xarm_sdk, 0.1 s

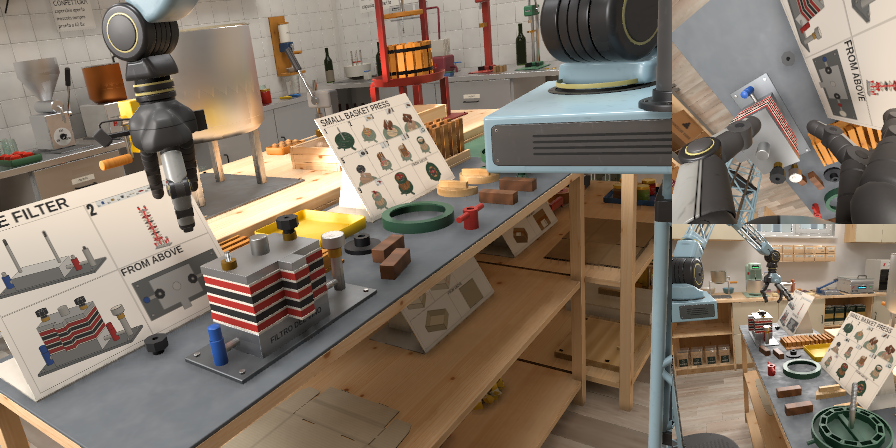R 618 398 233, -1 -1 -100, 78 -63 0, 62, tips 0 -44 176, 30 124 157, 0 42 178, -30 125 157. Base. Camera -110 1036 472, 54 -79 -30, -84 -52 -13
arm.set_servo_cartesian([617.9, 397.6, 232.7, -179.8, 0.5, 50.9])
arm.set_gripper_position(348)
arm.move_thumb(0.0, -43.7, 175.6)
arm.move_index(30.3, 124.3, 156.9)
arm.move_middle(0.0, 42.0, 177.7)
arm.move_ring(-30.3, 124.6, 156.9)
base.move(0.0, 0.0, 0.0)

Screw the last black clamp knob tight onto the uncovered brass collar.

arm.set_servo_cartesian([629.6, 410.4, 231.5, -180.0, 0.1, 74.9])
arm.set_gripper_position(353)
arm.move_thumb(0.0, -44.1, 175.6)
arm.move_index(30.3, 124.0, 157.1)
arm.move_middle(0.0, 42.2, 177.7)
arm.move_ring(-30.3, 124.5, 157.0)
